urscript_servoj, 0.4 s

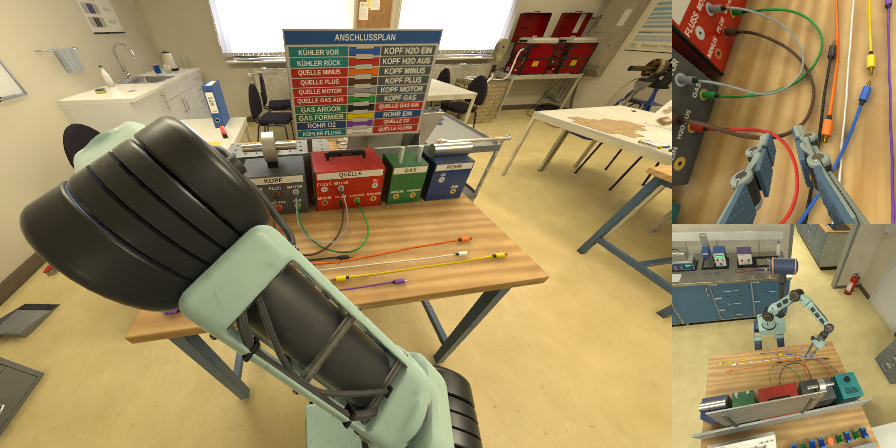R joints -69 35 -36 81 -15 75 110, 492 253 136, 27 -50 -82, -92 -39 -6, 25. Torso joints 253. Base. Head -9 41. Camera 3 122 547, 74 -11 -66, -15 -99 0
servoj([-1.2049, 0.6184, -0.6305, 1.4185, -0.2548, 1.3157, 1.9200])
rq_move(209)
set_torso([0.253])
set_base([0.000, 0.000, 0.0000])
set_head([-0.1508, 0.7200])

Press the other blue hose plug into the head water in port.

servoj([-1.1960, 0.5785, -0.6887, 1.5168, -0.1952, 1.4146, 2.0808])
set_base([0.000, 0.000, -0.0003])
set_head([-0.1484, 0.7201])
